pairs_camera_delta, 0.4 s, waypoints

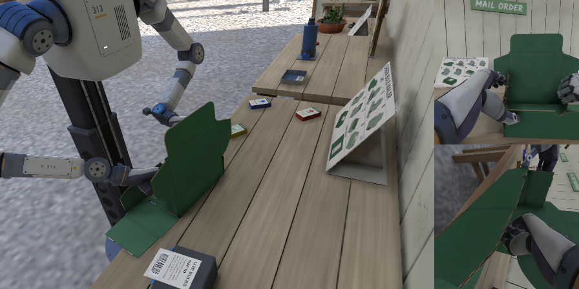R -155 166 888, 68 73 1, 57 -53 63, 0, tips 20 48 120, 23 59 126, 5 56 125, -12 53 122, -28 55 109. L -105 -10 1048, 29 87 -40, -71 48 51, 86, tips 15 4 124, 20 -97 126, 4 -97 125, -12 -97 122, -28 -97 106. Base. Camera 688, -7 -81 -58

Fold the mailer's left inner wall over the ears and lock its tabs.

R: position x=+4 y=-2 z=-6 rotation rx=+2.6 ry=-3.0 rz=+4.5 thumb thumb_x=+0 thumb_y=+25 thumb_z=-15 index index_x=-4 index_y=-23 index_z=-10 middle middle_x=+0 middle_y=-8 middle_z=-4 ring ring_x=+1 ring_y=-4 ring_z=-2 | L: position x=-1 y=+6 z=-12 rotation rx=+9.4 ry=+15.3 rz=-5.0 grip=-14 thumb thumb_x=+1 thumb_y=-9 thumb_z=+1 index index_x=+1 index_y=+4 index_z=+1 middle middle_x=+0 middle_y=+5 middle_z=+0 ring ring_x=+0 ring_y=+7 ring_z=+0 little little_x=+0 little_y=+5 little_z=+2 | base forward=+0 left=+0 turn_left=+0.0
